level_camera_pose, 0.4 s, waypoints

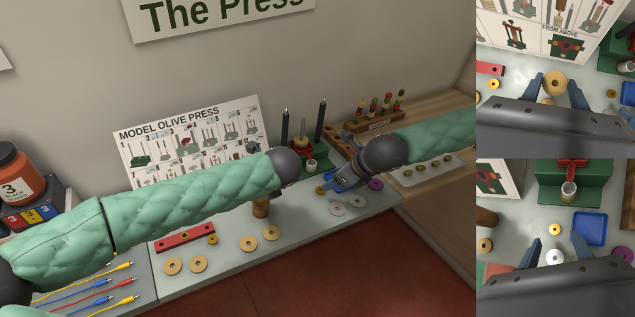R 242 645 570, -33 86 39, 76 0 65, 58. L 27 610 520, -18 86 47, 94 0 35, 49. Base. Camera 725, -4 69 73, 100 6 0
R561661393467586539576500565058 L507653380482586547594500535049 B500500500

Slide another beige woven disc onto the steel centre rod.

R564667382465587535571500571058 L525643402482587547593500535040
